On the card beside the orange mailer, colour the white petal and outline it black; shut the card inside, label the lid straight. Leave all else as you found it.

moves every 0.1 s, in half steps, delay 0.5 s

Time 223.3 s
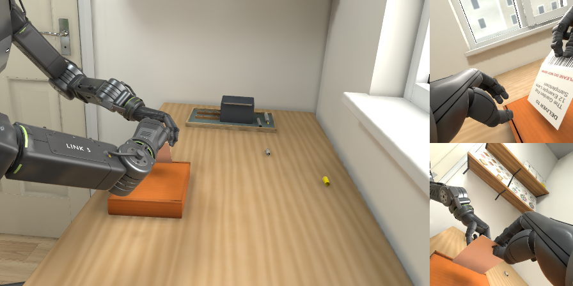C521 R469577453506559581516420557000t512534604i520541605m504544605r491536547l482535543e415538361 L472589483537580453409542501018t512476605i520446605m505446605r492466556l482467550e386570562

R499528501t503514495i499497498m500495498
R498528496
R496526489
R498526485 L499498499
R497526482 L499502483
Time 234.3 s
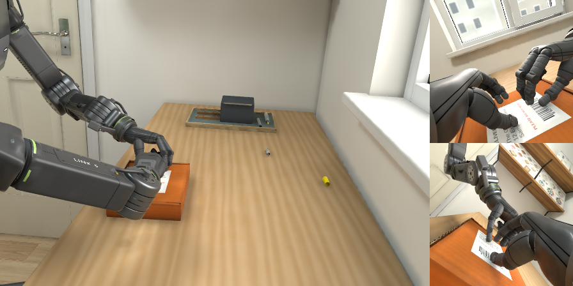C521 R468596446502574567501433574017t513525604i520555606m506555605r492534556l482533550e418542365 L474596459536580453409542501027t518486606i520446605m505446605r492466556l482467550e391575539

Rt502477502 Lt489500499
hold
Rt501477502 Lt492502500
Rt501476501
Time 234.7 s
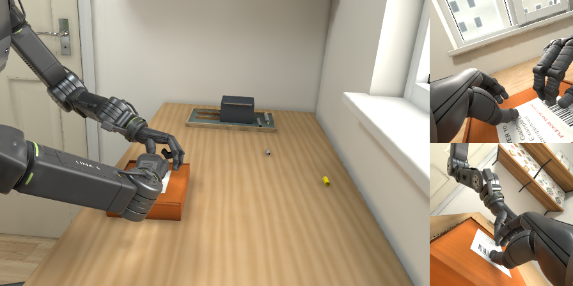C521 R469596446501574567501433574016t515526604i520555606m506555605r492534556l482533550e418542364 L477597466536580453409542501019t519478605i520446605m505446605r492466556l482467550e392574544

R496506499 L499500504t494503500
R494488495t500476501 L498482509t495504500
R492466485t500473500i500503500m500504500 L497460519t496508501i500497500m500497500
R488446462t500469498i500509500m500509500 L490440539t501511501i500491500m500491500
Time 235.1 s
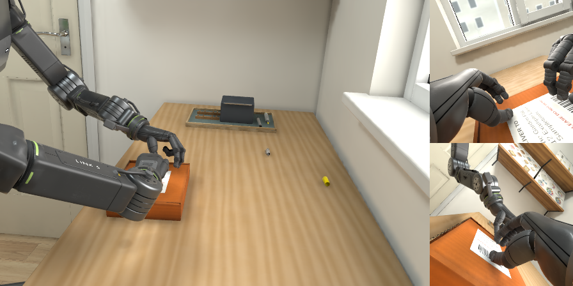C521 R469596446501574567501433574016t514526604i520555606m506555605r492534556l482533550e418541364 L478597468537580453409542501016t512474604i520446605m505446605r492466556l482467550e391573546

R479434442t499475496i500510500m500510500 L483432562t504510501i500489500m500489500
R474428426t498502500 L478428576t505506500m500492500e495462581
R473428422t498516501 L477428584e493456587
R474430421t499519502 L477430584
R474434424t500512500 L478436579
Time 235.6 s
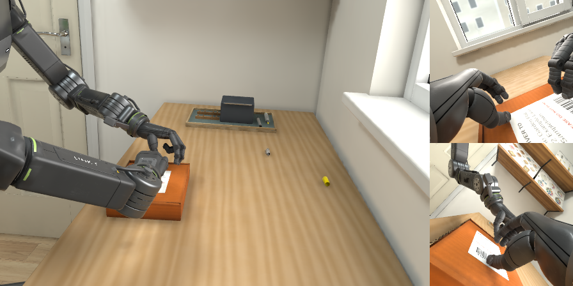C521 R468592444501574567501433574037t515507605i520556606m506557605r492534556l482533550e416537361 L477593470537580453409542501023t507480604i520444605m505444605r492466556l482467550e392572550

R478444435 L480446568
R481456452 L483458552
R488474471 L491474532
L495488514
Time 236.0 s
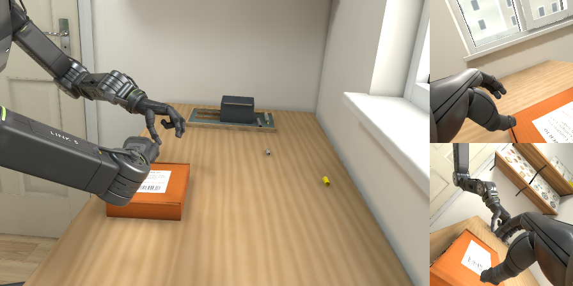C521 R464580430502575567501433575048t513505605i520565606m506565605r492534556l482533550e411520354 L474580483537580453410543501040t512487605i520434605m506434605r492466556l482467550e390565565

hold
hold
hold
hold
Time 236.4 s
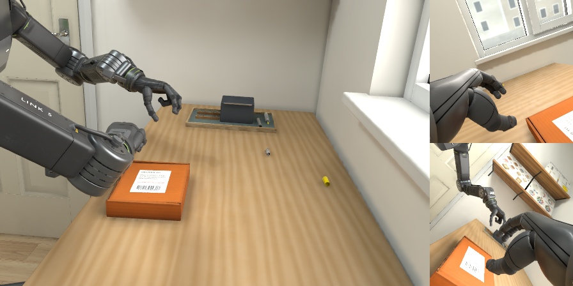C521 R460570419502575567501433575040t513513604i520565606m506566605r492534556l482533550e408508353 L471570494537580453409542501040t513487605i520434605m506434605r492466556l482467550e387559574

hold
R496498502
hold
hold
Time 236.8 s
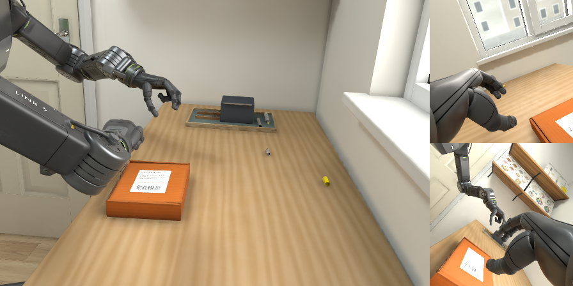C521 R460570418501574567501433574040t513513604i520565606m506566605r492534556l482533550e408508353 L471570495537580453409542501040t513487605i520434605m506434605r492466556l482467550e387559574

hold
hold
hold
hold
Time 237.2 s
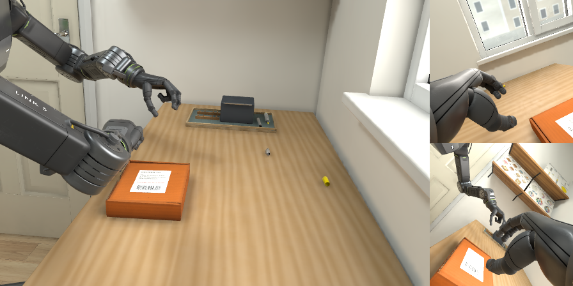C521 R460570418501574567501433574040t513513604i520565606m506566605r492534556l482533550e408507353 L471570495537580453409542501040t513487605i520434605m506434605r492466556l482467550e387559574

hold
hold
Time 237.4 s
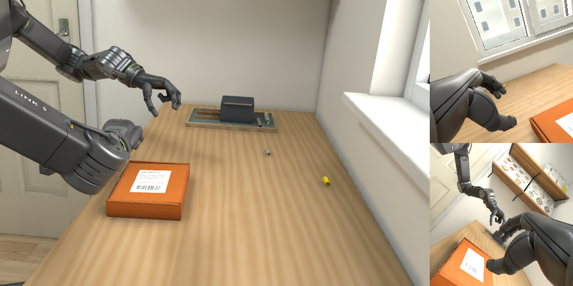C521 R460570418501574567501433574040t513513604i520565606m506566605r492534556l482533550e408507353 L471570495537580453409542501040t513487605i520434605m506434605r492466556l482467550e387559574

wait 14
R497498500
done
